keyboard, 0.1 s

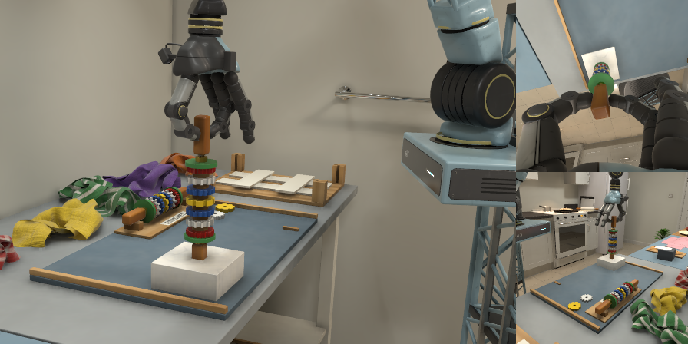R -91 174 1063, 0 100 0, 60 0 80, 21, tips 0 -25 159, 30 97 176, 0 20 161, -30 95 176. Camera 1243, 1 22 98, 100 -4 0

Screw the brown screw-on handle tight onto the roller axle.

> z2
